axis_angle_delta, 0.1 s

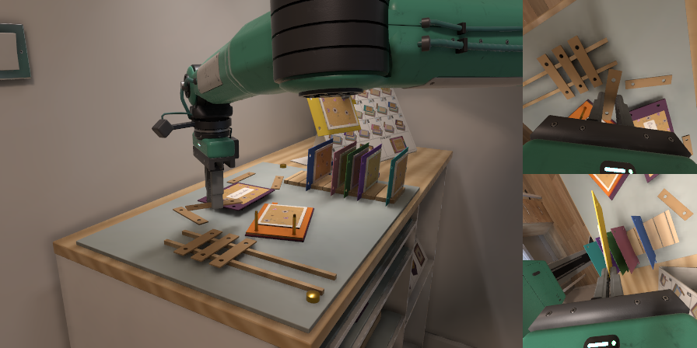R 545 40 234, -44 12 -89, 87 -19 -46, 4. L 602 422 69, -1 0 -100, 87 -49 -1, 21. Base. Camera 94 936 335, 59 -76 -29, -79 -61 0

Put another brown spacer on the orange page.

right position: -2.0 0.7 0.0; rotation: 0.25 0.80 -0.55 9.1; gripper: 0.0
left position: -2.2 -2.2 0.4; rotation: -0.01 0.00 -1.00 9.1; gripper: 1.3
base: 0.0 0.0 0.0
